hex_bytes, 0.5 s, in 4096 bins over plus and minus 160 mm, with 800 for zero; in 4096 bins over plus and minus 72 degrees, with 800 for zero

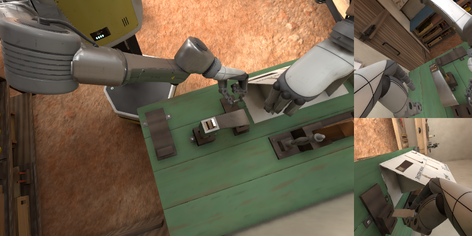R 183 572 226, 30 70 -64, 92 -5 38, 6, tips 16 35 134, 17 67 135, 7 47 70, -11 45 62. L 216 378 143, 10 98 -14, 79 0 61, 17, tips 15 -28 134, 17 -75 136, 7 -47 80, -11 -43 71. Base. Camera 692, -4 96 27, 100 4 0

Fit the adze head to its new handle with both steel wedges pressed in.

64953C5295E08285DAFFF7F48027FF8008008008008077F380080A7F37FF7F9800800800800D5B800800800800800800800800800800800800800800800
